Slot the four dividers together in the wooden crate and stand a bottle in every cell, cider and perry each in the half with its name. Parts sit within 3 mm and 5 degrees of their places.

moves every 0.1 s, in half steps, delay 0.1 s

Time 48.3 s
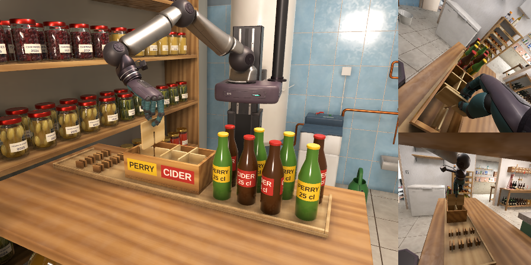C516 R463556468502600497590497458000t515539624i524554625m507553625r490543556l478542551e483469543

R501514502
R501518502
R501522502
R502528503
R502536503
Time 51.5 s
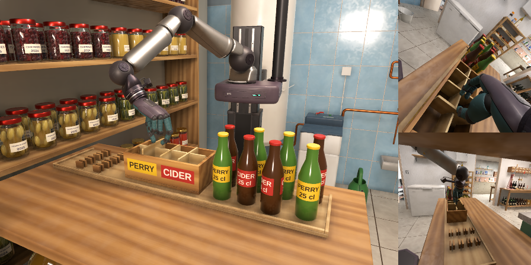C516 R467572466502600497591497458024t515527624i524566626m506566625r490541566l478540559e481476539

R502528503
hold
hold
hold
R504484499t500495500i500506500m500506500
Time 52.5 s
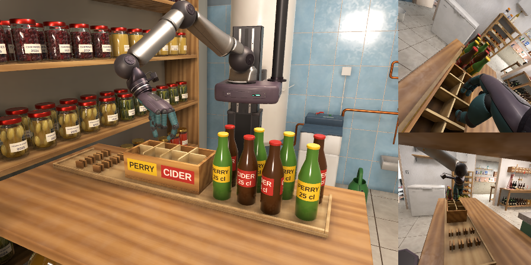C516 R475561460501600497586498449041t515518624i524574626m506575625r490541566l478540559e487467539

R589430435503536500500
R589430435501536502500
R587434439501532502500
R578442445500526500500
R560458457500522500500
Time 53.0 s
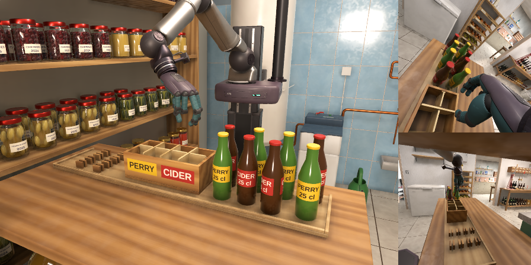C516 R493547446500600499571499429040t515519624i524574626m506575625r490541566l478540559e500455537

R546472468500520500500
R542486470500522500500
R551494464500522500500
R570502450500526500500
R583506441500526500500
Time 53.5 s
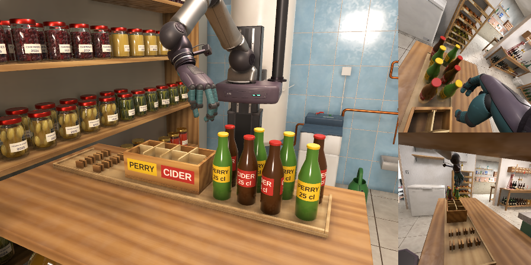C516 R504544438500600499558499419040t515519624i524574626m506575625r490541566l478540559e508452534

R577522446500522500500
R554534462500516500500
R526530482500510500500
R511516495
hold
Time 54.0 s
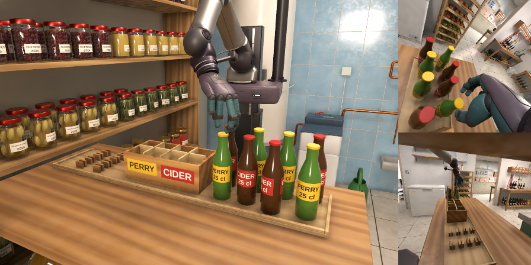C516 R515549429500600500548500412040t515519624i524574626m506575625r490541566l478540559e514454528

hold
R500498503
hold
hold
R497498502
R495498503
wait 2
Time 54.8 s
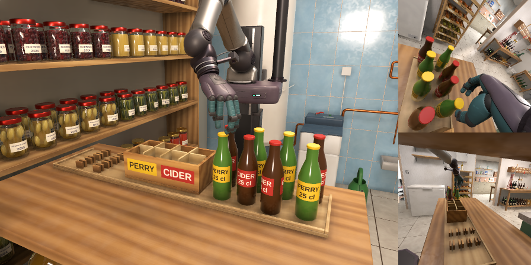C516 R515549429500600500548500412040t515519624i524574626m506575625r490541566l478540559e514454528

hold
R500510503t500505500i500494500m500495500
R500524503
R500536503t500505500i500494500
R500538503t500505500i500494500m500495500
R500526503i500494500
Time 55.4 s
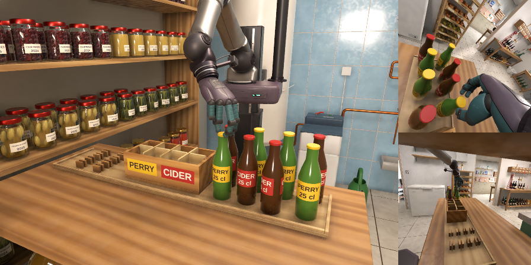C516 R515553429500600500548500412030t515524624i524568626m506570625r490541566l478540559e512456526

Rt500504500i500494500m500496500
Rt500504500i499498500m500495500
R500500503t499500500
Rm500495500
Rt500509498i499493498m500497499r500500499
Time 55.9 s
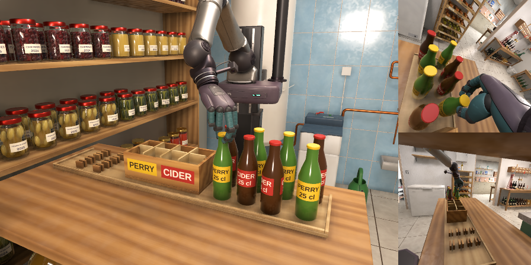C516 R515556429500600500548500412023t515526625i524564626m506564626r490541566l478540559e511457526

Rt502518495i499489497m500495497r500500497l501500498
Rt502519495
Rm500494497r500500497l501500497
Ri498490497r500500497
Rt502517495i498489497m500493498l500500498
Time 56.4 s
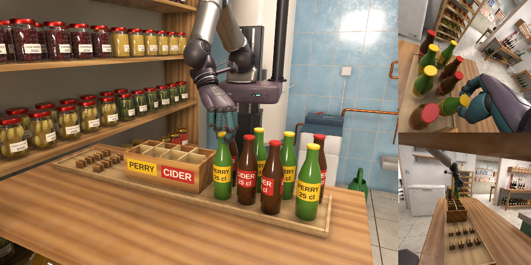C516 R515556429500600500548500412020t515528624i524563626m506564625r490540563l479540557e511457526

R500496503t502518495r500500497l500500498
R498484501m499492497l500500498
R498468501t502519494r499500497l500501498
R498432501t502521493i498488496l500501498
R497402507t502523492i498487495m500491496r500501498l500501498e532460524
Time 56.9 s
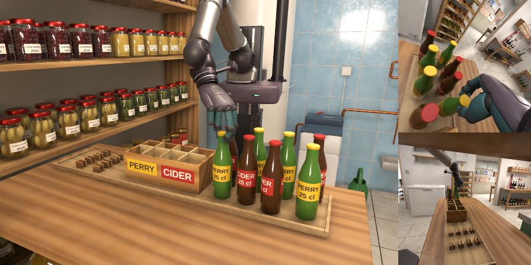C516 R515553429500600500548500412020t515528624i524563626m506564625r490540559l479540554e512455527

R492376513t503523492i498486495m500490496r500501498l500501498e534452535
R483372522
R467380536i497487496r500501499
R445400551
R425426568
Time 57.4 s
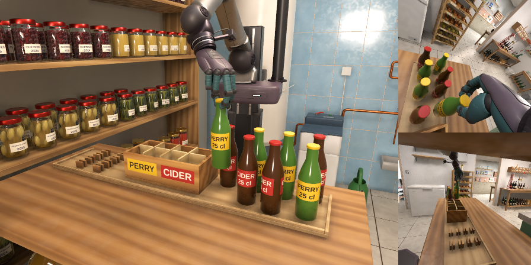C516 R511529433500600499548499412020t515529624i524562626m506564625r490542557l478542551e517445537

R410450581r499501499
R401474589
R398490592
R397504590
R397512590
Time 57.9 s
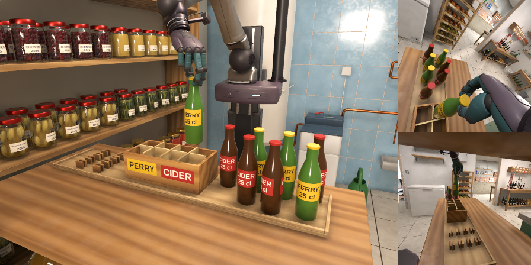C516 R491521451500600499548499412020t515529624i524563626m506564625r490542556l478542551e512440549

R397518590
R400522590
R400526588
R405524584
R420520571
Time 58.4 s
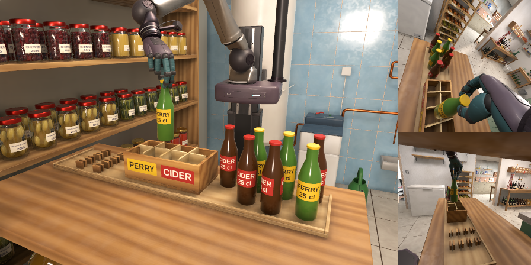C516 R469526470500600499548499412020t515529624i524563626m506564625r490542556l478542551e503442556

R440514554
R466508531
R486502515
R498496504501500502500
hold
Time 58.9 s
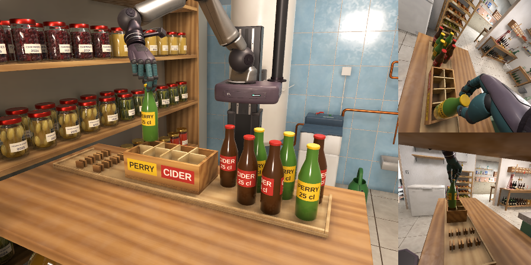C516 R459530479500600500548499412020t515529624i524563626m506564625r490542556l478542551e500443559

hold
hold
hold
R504496502
hold
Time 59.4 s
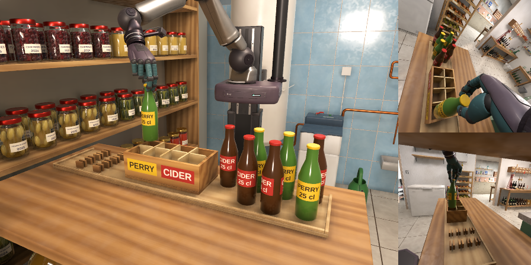C516 R459529479500600500548500412020t515529624i524563626m506564625r490542556l478542551e500443559

hold
R503496500
hold
hold
R501504504497500500500
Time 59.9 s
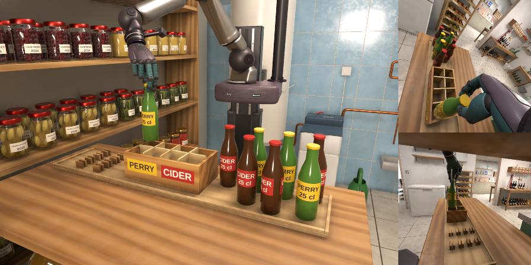C516 R459529478500600500548500412020t515529624i524563626m506564625r490542556l478542551e500443559

R499512508496500498500
R499522508
R499530506
R502546503
R504562502
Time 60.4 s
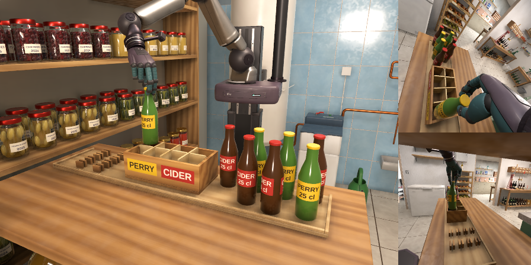C516 R459534479501600498548498412020t515529624i524563626m506564625r490542556l478542551e497445559

R502574503
R501576502e473528482
R501568502e476526483
R501554502e480522485
R502532503e487514492
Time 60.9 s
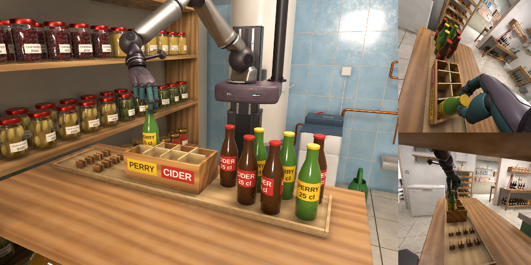C516 R459550479501600498548498412020t515529624i524563626m506564625r490542556l478542551e492451556

R502512503t504522493i498486495m500489495r500501500
hold
hold
R503512500t503517495i498490497m499492497
R503524500t501506499i499497499m500497499
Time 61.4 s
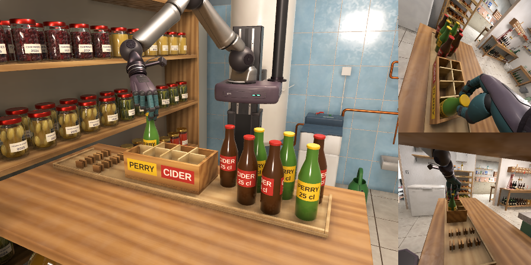C516 R459553479501600498548498412020t515528624i524562626m506564625r490543556l478542551e491451555

R501516502t500499500i500501500m500501500
R502502503t499497500i500504500m500504500
R500490503t499495500i500506500m500506500
R502480503t499490499i500513499m500512500r500498503l500499501
R502462503t499493500i500510500m500508501r500499503l501498505
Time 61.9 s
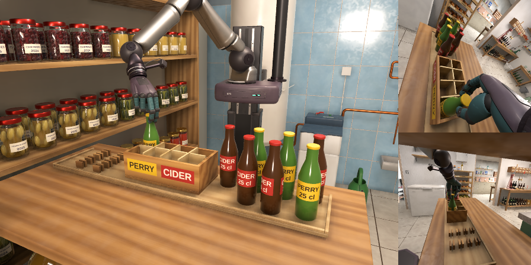C516 R459554479501600498548498412029t515524625i524567626m506568625r490543556l478542551e491452555

R507444500t500496500i500506500r500498507l500499504
R526432489r500499504l500499503
R556432475t500501500i500499500m500499500r500500502l500500502
R587452460r500500502
R607476451l501500502
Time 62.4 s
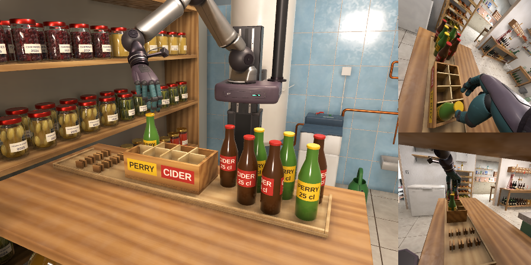C516 R464543477501600498548498412041t515519624i524575626m506575626r490541562l478540556e498445556

R618494448r500500502
R620502447r500500502l501500502
R621502446
R621504446500500500500
R618502446r500499501l500499501
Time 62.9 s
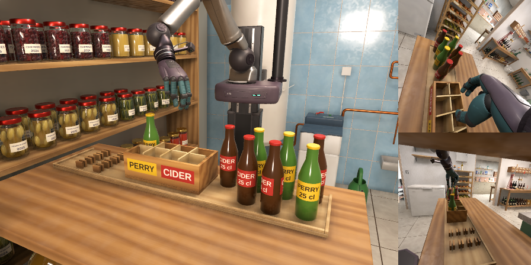C516 R489542465501600499548499412040t515519624i524575626m506574626r490541565l479540559e508441552

R618502446501500502500
R618504446e548496461
R618504446
R618504446
R618502446
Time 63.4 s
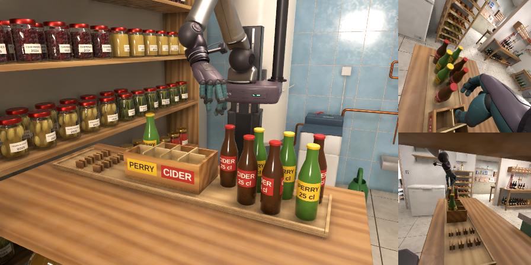C516 R515543452500600500548500412040t515519624i524575626m506574626r490540566l478539560e517440544

R617506447500500500500
R613510449
R590526461
R562536473
R530530486
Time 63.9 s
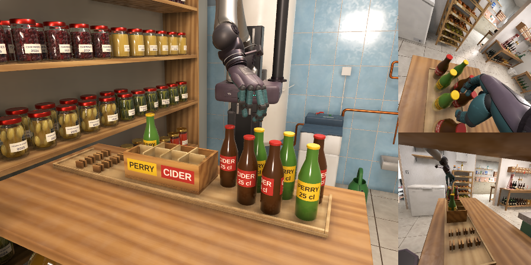C516 R539547440500600500548500412040t515519624i524575626m506574626r490540566l478539560e526443534

R512516496
hold
hold
hold
hold
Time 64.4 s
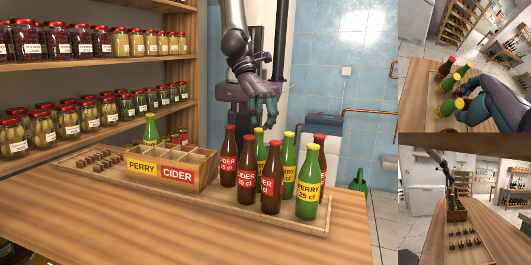C516 R541549439500600500548500412040t515519624i524575626m506574626r490540566l478539560e526444533

hold
R497498502
R495498503
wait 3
R500510503t500505500i500493500m500494500
R500524503
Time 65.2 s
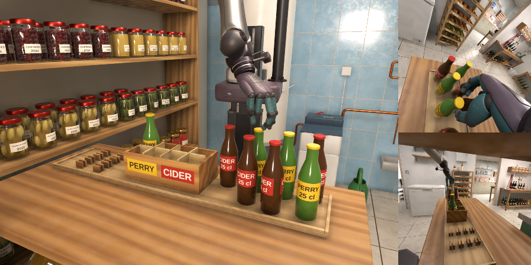C516 R541549440500600500548500412039t515520624i524573626m506573626r490540566l478539560e525444533

R500536503t500505500i500493500m500494500
R497536502t500504500i500493500m500494500
R498526504t500504500i500493500m500494500
R500512503t500504500i500493500m500494500
R500502503500500500500t500504500i499498499m500494499
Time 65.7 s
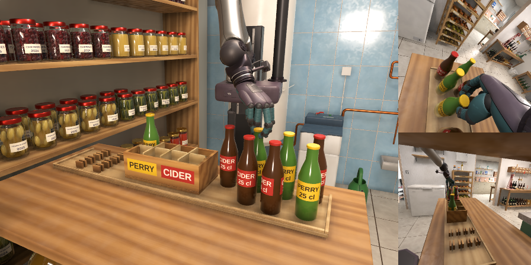C516 R540556440500600500548500412023t515526625i524563626m506564626r490540566l478539560e523447530

R500500503t500505499i499496499m500497499
Rt501514496i498492497m500495497r500501498l501501498
Rt502522493i498488496m500491495r500500497
Rt502523492i498487495m499490495l501501497
Rt502523493i498486496m499489496r500500497
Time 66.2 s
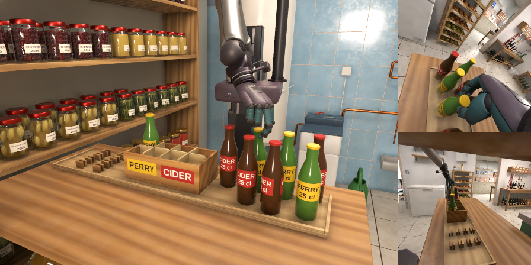C516 R541556440500600500548500412020t515527624i524562626m506563625r490540564l479540557e523447530

Rr500500497l501500498
Rl500500498
Rt503523493r500500497l500500498
R500498503
R500486503r500501497l500501498
R501470504
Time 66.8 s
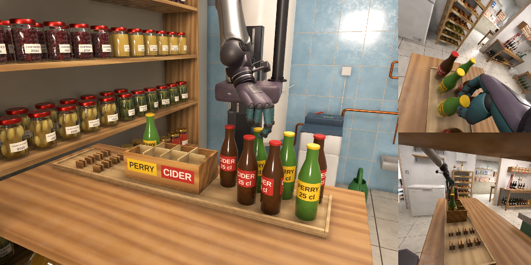C516 R541556440500600500548500412020t514527624i524562626m506562625r490540559l479540554e523447530

R499446520
R500426542r500501498l500501498
R493416573
R485416596e523436599
R467422606r499501499e521442605
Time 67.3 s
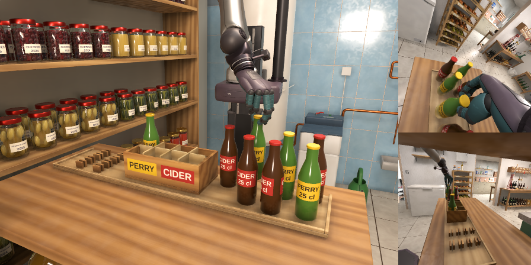C516 R540544447500600500548500412020t514527624i524562626m506562626r490542557l478542551e527437543

R452430605e521452603
R429438590
R408446570
R385456545
R371464522
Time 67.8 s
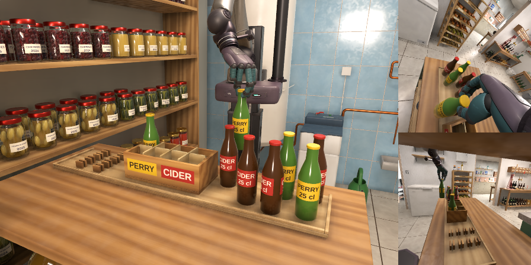C516 R527530467500600499548500412020t514527624i524562626m506562626r490542556l478542551e529430561

R365476503
R364484491
R364492481
R365496478
R365500475
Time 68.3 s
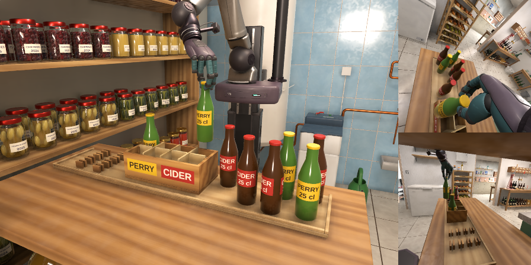C516 R498526466500600500548500412020t514527624i524562626m506562626r490542556l478542551e517435556

R366504477
R366506480
R368506486
R373506497
R383506507
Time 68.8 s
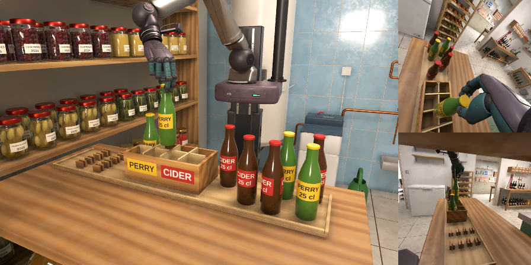C516 R469528461500600500548500412020t514527624i524562626m506562626r490542556l478542551e502446548

R407504517
R433502523
R464498518
hold
hold
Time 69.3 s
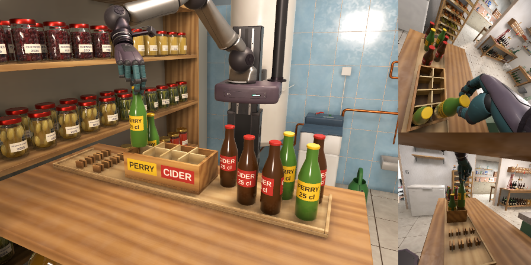C516 R452530465500600500548500412020t514527624i524562626m506562626r490542556l478542551e494453548

hold
hold
R502496503
R502498503
R502504503
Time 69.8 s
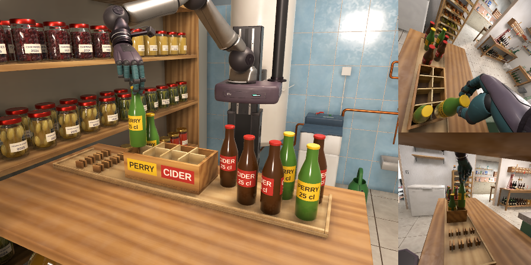C516 R452530465500600500548500412020t514527624i524562626m506562626r490542556l478542551e494453548

R501514502
R501524502
R501538502
R501554502
R502568503
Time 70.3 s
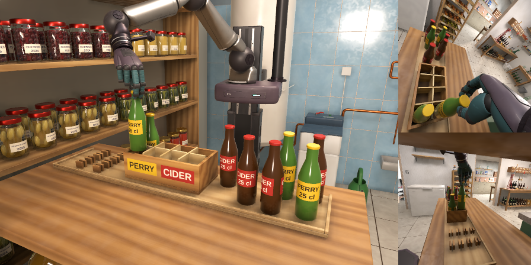C516 R452535465500600500548500412020t514527624i524562626m506562626r490542556l478542551e493455547

R501576502e482528486
R502574503e484528484
R501562502e485526486
R502542503e489518491
R501520502e492510496
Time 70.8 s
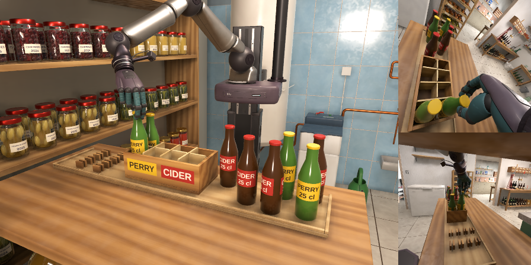C516 R452551465500600500548500412020t514527624i524562626m506562626r490542556l478542551e489460545

Re498504497
hold
hold
Rt504523493i498486495r500501500
hold
R504494502
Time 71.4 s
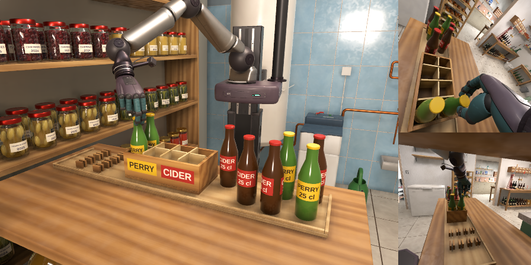C516 R452553465500600500548500412020t515527624i525562626m506562626r490543556l478542551e489461544

R506494501
hold
hold
hold
hold
